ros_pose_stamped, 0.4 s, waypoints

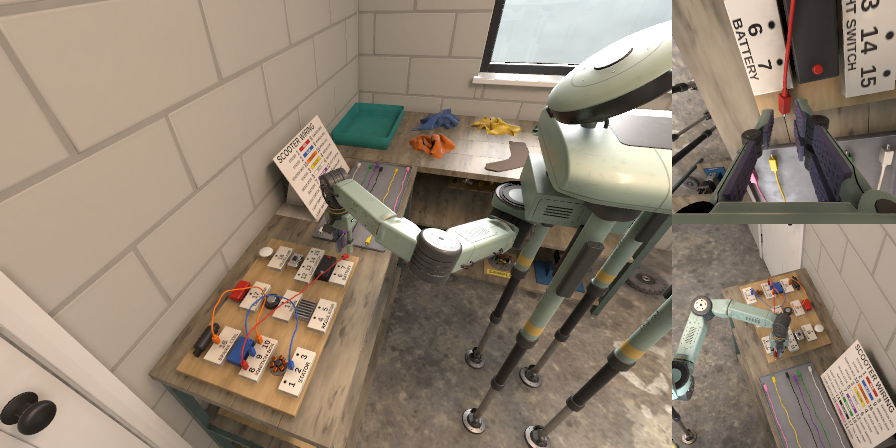R 698 90 71, -10 3 -99, 97 -23 -10, 23. Base. Camera 439 808 812, 28 -71 -64, -94 -33 -5
pose: {position: {x: 0.6977, y: 0.0905, z: 0.0710}, orientation: {x: -0.783, y: -0.619, z: 0.031, w: 0.041}}
gripper: {position: 0.0234}
base: {forward: 0.0000, left: 0.0000, turn_left: 0.000}

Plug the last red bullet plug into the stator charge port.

pose: {position: {x: 0.6983, y: 0.0944, z: 0.0500}, orientation: {x: -0.781, y: -0.620, z: 0.044, w: 0.060}}
base: {forward: 0.0000, left: 0.0001, turn_left: 0.000}
